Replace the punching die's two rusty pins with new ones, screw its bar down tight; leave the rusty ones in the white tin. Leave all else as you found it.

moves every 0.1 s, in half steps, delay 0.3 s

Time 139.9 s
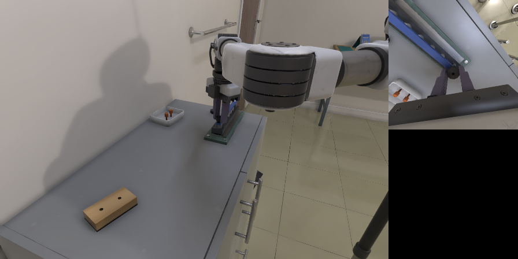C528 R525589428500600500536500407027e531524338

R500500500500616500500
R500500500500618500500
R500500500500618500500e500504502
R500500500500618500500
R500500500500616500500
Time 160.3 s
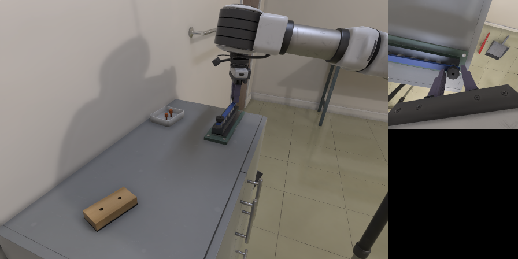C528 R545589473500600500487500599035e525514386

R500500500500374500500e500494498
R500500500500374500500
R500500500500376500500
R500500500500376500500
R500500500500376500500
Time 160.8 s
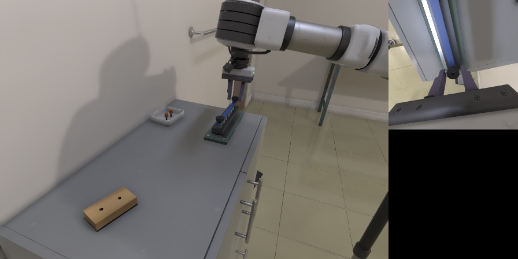C528 R545589473500600500405500531035e525512386

R500500500500376500500e502492502
R500500500500376500500
R500500500500374500500
R500500500500374500500
R500500500500376500500
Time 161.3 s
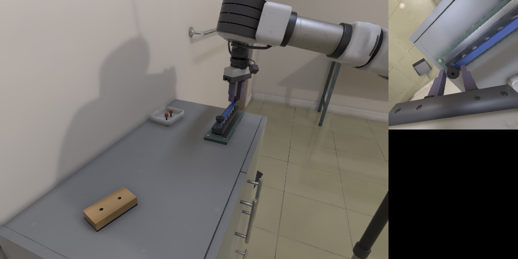C528 R545589473500600500439500421035e526509387

R500498500500376500500e502490500
R500498500502376500500
R500500500500382500466
R500500500500424500500
hold
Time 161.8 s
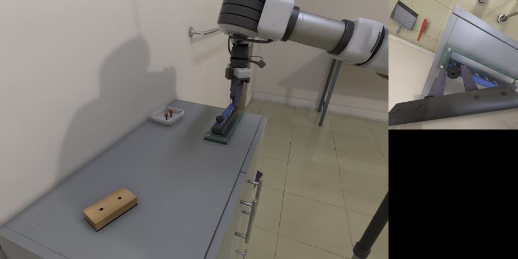C528 R545589473500600500545500411035e526505388

R500500500500496500500
hold
hold
R500500500500508500500
R500500500500550500500
R500500500500596500500
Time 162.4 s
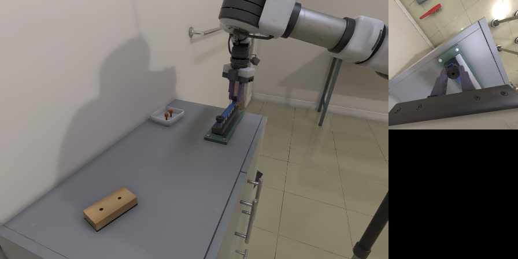C528 R545589473500600500572500431027e527504388

R500500500500620500500
R500500500500624500500
R500500500500624500500
R500500500500624500500
R500500500500626500500
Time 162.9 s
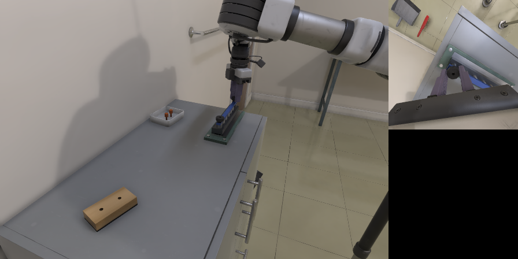C528 R545589473500600500523500403027e526506388

R500500500500626500500
R500500500500624500500
R500500500500624500500
R500500500500626500500
R500500500500626500500
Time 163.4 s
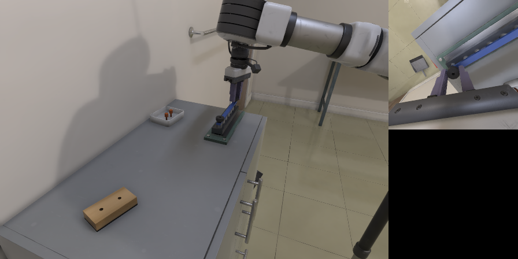C528 R545589473501600500416500446027e525510387

R500500500500624500500
R500500500500624500500
R500500500500624500500
R500500500500626500500
R500500500500626500500
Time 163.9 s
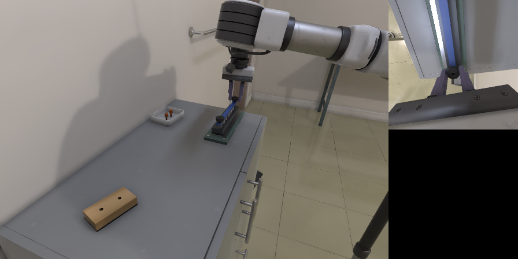C528 R545589473501600500415501552027e525513386

R500500500500624500500
R500500500500624500500
R500500500500626500500
R500500500500626500500
R500500500500624500500
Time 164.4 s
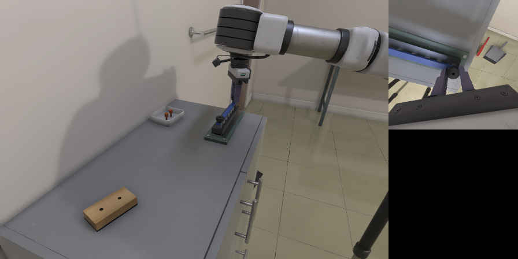C528 R545589473500600500499500600027e525515386

R500500500500624500500
R500500500500616500510
R500500500500576500507
R500500500500530500500
hold
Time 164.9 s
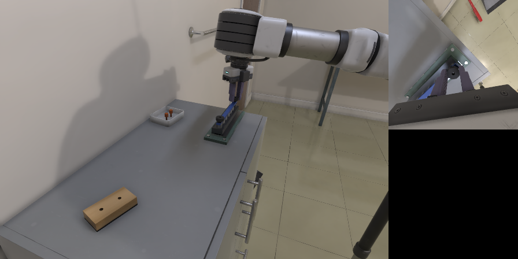C528 R545589473500600500590500544027e524516386

R500500500500492500500
R500500500500450500500
R500500500500404500500
R500500500500380500500
R500500500500376500500
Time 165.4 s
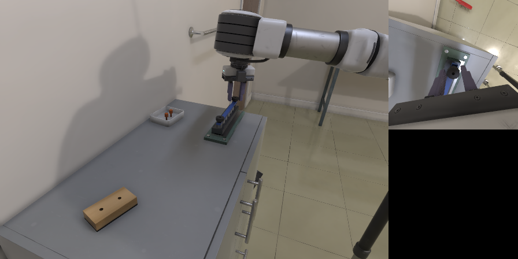C528 R545589473500600500598500517034e524516386

R500500500500376500500
R500500500500374500500e500500500
R500500500500374500500
R500500500500376500500
R500500500500376500500
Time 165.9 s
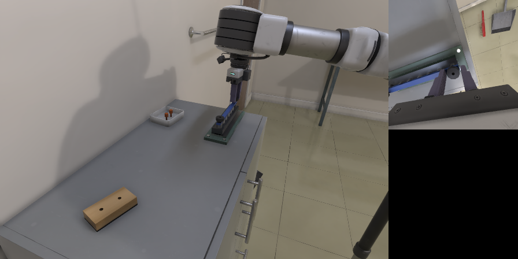C528 R545589473500600500532500595034e525515386

R500500500502376500500
R500500500502374500500
R500500500500374500500
R500500500500376500500
R500500500500376500500e500494498
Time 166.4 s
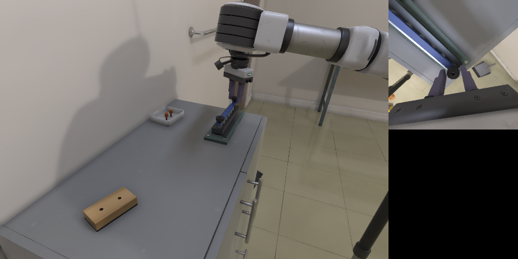C528 R545589473500600500428500570034e525513386

R500500500500376500500
R500500500500376500500
R500500500500376500500
R500500500502374500500
R500500500502374500500e502490500
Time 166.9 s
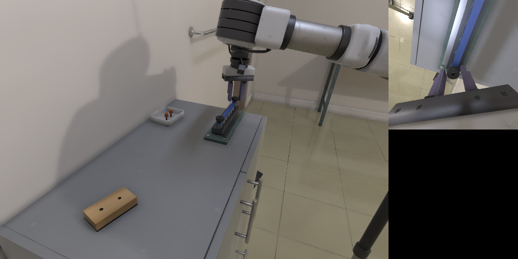C528 R545589473500600500406500465034e525510387

R500500500500376500500
R500500500500376500500
R500500500500376500500
R502500500500376500500e502488500
R500500500500382500466
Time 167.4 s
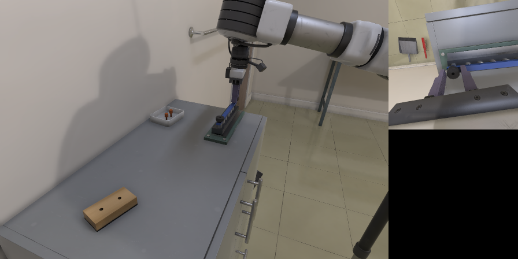C528 R545589473500600500480500402034e526508387

R500500500500424500500
R500500500500470500500
hold
hold
hold
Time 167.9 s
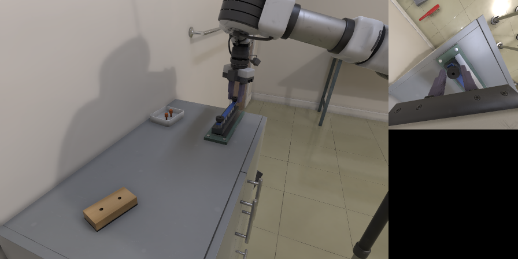C528 R545589473500600500571500429034e527504388

hold
hold
R500500500500550500500
R500500500500600500500
R500500500500624500500
R498500500500624500500
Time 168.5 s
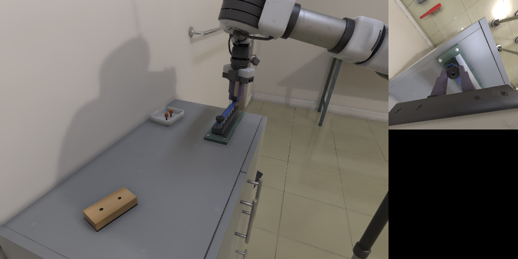C528 R545589473500600500563500422027e526505388

R500500500500624500500
R500500500500626500500
R500500500500626500500
R500500500500626500500
R500500500500624500500
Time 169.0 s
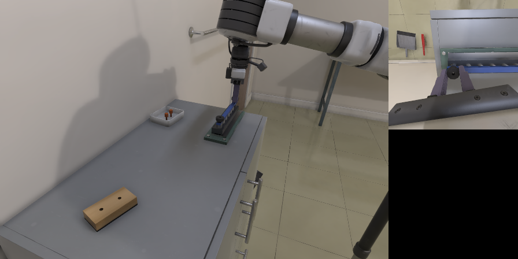C528 R545589473500600500469500405027e526508387

R500500500500624502500
R500500500500624502500
R500500500500626502500
R498500500500626502500
R500500500500624502500
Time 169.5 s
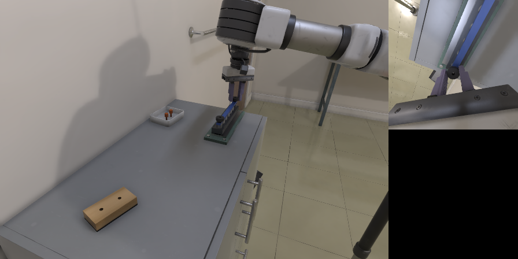C528 R545589473500600500401500487027e525511386

R500500500500624502500
R500500500500626502500
R500500500500626500500
R500500500500624500500
R500500500500624500500
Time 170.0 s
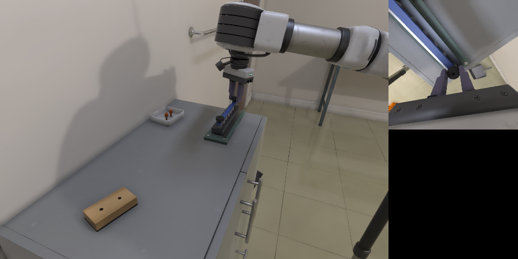C528 R545589473501600500446500584027e525513386

R500500500500624500500
R500500500500626500500
R500500500500626500500
R500500500500624500500
R500500500500616500510
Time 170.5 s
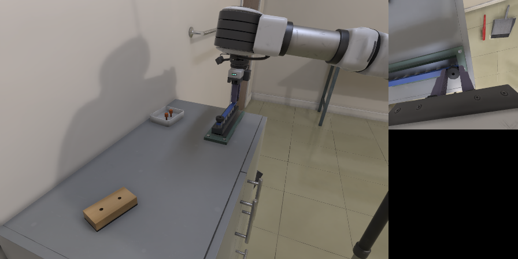C528 R545589473500600500562500579027e524516386

R500500500500576500507
hold
hold
R500500500500492500500
R500500500500452500500
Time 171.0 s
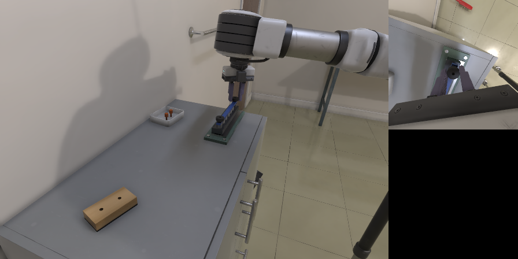C528 R545589473500600500599500512037e524517386

R500500500500408500500
R500500500500384500500
R500500500500380500500e500500500
R500500500500380500500
R500500500500380500500
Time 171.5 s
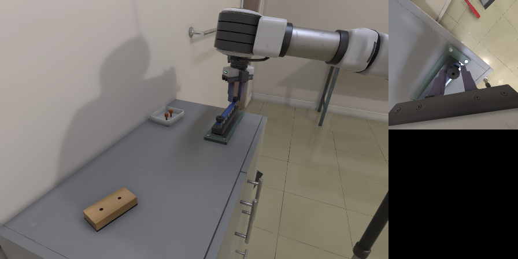C528 R545589473500600500579500562034e524516386

R498500500500380500500
R500500500500380500500
R500500500500380500500
R500500500500380500500
R500500500500380500500e500498500
